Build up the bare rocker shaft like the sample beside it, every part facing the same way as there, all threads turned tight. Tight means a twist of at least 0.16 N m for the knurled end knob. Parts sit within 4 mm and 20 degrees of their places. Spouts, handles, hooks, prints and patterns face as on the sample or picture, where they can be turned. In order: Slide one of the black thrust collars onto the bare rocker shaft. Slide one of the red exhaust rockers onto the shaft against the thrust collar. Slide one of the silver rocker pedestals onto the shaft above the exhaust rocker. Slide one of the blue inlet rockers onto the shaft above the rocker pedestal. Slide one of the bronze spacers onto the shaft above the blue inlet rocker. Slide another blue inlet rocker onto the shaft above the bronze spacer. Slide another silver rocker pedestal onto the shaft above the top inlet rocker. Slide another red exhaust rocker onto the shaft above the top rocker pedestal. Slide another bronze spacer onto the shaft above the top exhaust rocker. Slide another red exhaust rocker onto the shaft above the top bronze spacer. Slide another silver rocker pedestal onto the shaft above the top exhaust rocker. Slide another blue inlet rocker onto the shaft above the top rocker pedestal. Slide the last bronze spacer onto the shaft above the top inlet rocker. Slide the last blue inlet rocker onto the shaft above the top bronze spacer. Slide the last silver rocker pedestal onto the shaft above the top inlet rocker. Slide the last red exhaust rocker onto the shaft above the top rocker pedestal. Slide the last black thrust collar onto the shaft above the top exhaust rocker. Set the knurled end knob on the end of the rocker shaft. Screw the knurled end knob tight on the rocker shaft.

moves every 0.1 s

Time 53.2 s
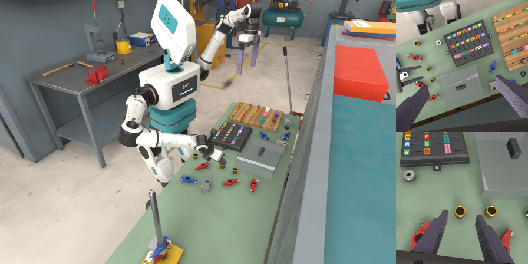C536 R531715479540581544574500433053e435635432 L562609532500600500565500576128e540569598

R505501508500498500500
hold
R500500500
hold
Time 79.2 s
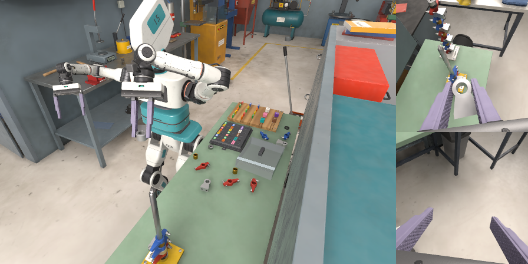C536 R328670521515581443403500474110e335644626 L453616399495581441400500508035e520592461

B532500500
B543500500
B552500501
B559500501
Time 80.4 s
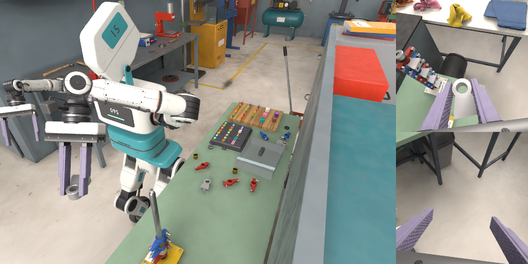C536 R296671462516581444404500473110e303644568 L421616340496581442400500507035e489592404

B512500500
B503500504
B499500514
B499500528
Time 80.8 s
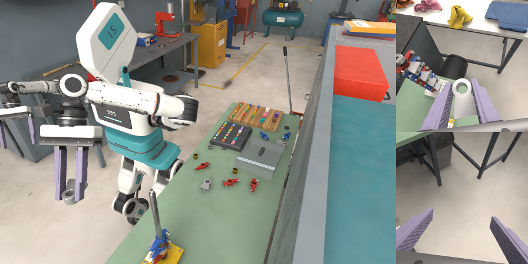C536 R296670457517581444404500472110e300644563 L423616338497581441400500506035e489592402

R501500499 L501500499 B500500541
R501500498 L502500499 B501500552
B501500561
B500500568
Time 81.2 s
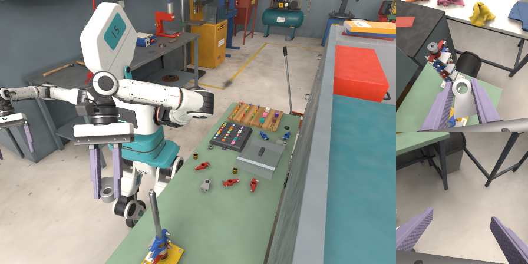C536 R304670438525581447409500458110e292644544 L448616340505581441400500491035e504592414

L501500501500499500500 B500500573
B500500574
B500500573
R500500500 B500500570
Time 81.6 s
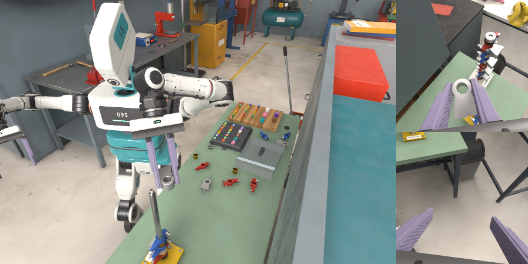C536 R321670414536581454421500439110e286644514 L484616350519581444405500468035e521592434

B500499564
B500500554
L498499500 B500500543
B500500532
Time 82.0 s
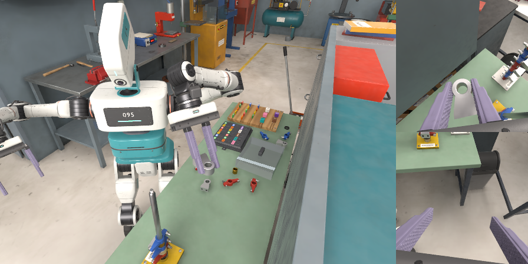C536 R338670398543581461433500426110e286644490 L508616362528581448412500453035e531592451

L499500499 B500500519
R499500501
R498500501 L499500499
hold
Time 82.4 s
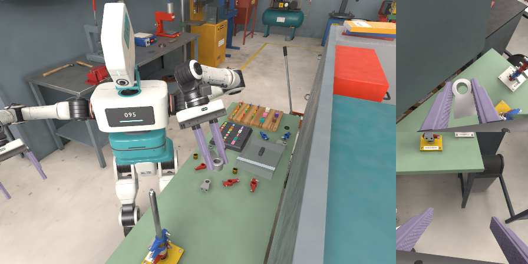C536 R341670395545581462435500424110e287644486 L513616365530581449414500450035e532592455

hold
L500499500500501500500
hold
hold
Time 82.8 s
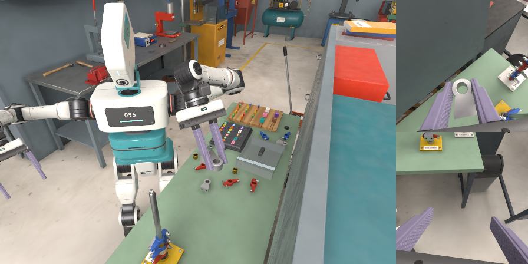C536 R341670395545581462435500424110e287644486 L512616365529581449413500450035e532592455

hold
L491502499500496500500
L481505497500492500500
L469508495500487499500
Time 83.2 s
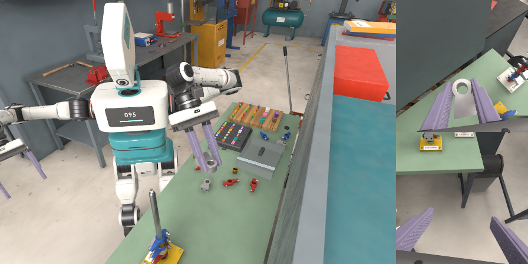C536 R341670395545581462435500424110e287644486 L507617364533581452418500443035e529591452

L462511495500483500500
L456512494500481500500
L452512494500482500500
L450512494500484500500e442495478
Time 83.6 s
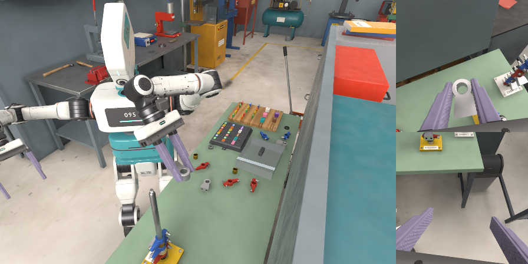C536 R341670395544581462435500424110e287644486 L487623361545581463436500423035e509588441

L452511493499487500500e441496484
L455509493499490500500e447502487
L461508494500493500500
L473509496
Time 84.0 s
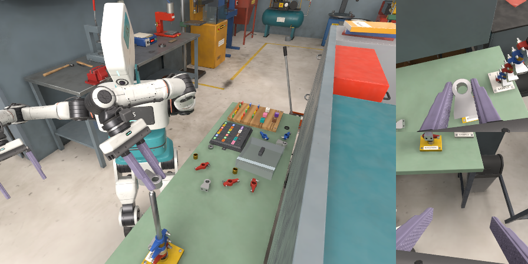C536 R341670395545581462435500424110e287644486 L469627359550581470448501415035e485589435

L486509498499499500500
L495506499
L499502500500500501500
hold
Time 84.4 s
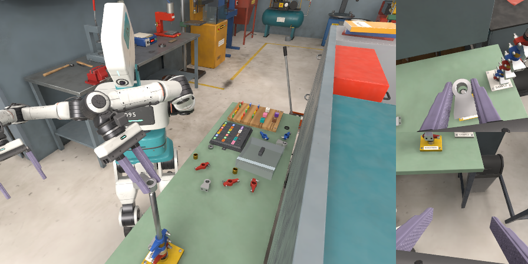C536 R341670395545581462435500424110e287644486 L467629359550581469448500414035e482590433

L500499500
hold
L500501500
L500507500
L500514500500499500500
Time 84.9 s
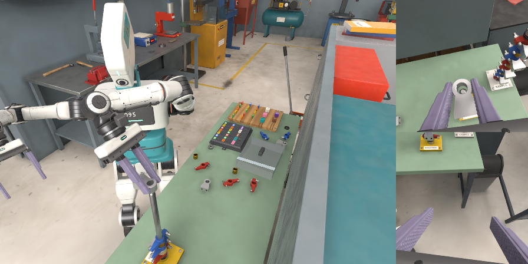C536 R341670395545581462435500424110e287644486 L467630359550581469448500415035e483590433

L500519500
L500522500
L500528500
L500537500
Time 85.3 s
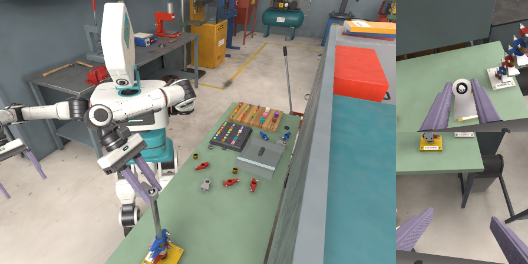C536 R341670395545581462435500424110e287644486 L467640358551581470449500414035e486593431

L500545500
L500550500
L500553500
L500553500
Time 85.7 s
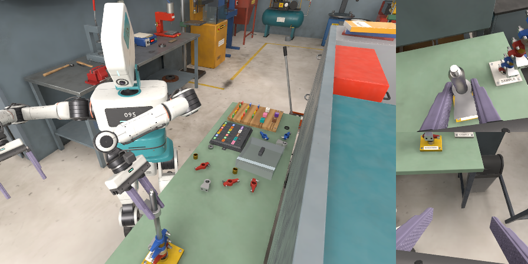C536 R341670395545581462435500424110e287644486 L467662358550581470449500414035e490600427

L500552500
L500551500
L500546500
L500538500e497515494
